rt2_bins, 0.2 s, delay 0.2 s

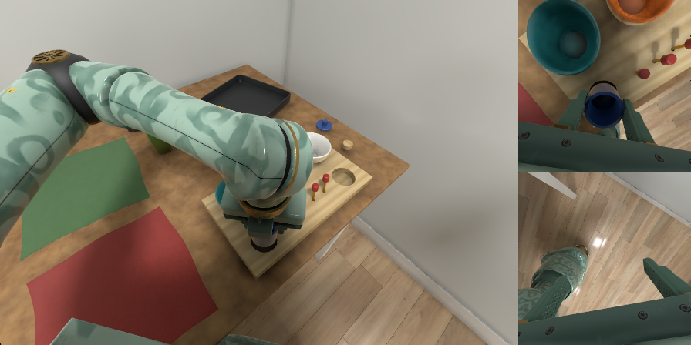R 312 -477 266, 0 0 -100, 0 -100 0, 110. L 359 38 83, 13 0 -99, 4 -100 0, 50. Base. Head 11 51. Camera 196 15 441, 61 12 -78, 20 -98 0

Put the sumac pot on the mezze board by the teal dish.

0 128 128 128 128 128 128 0 127 128 125 128 128 128 150 128 128 128 128 128
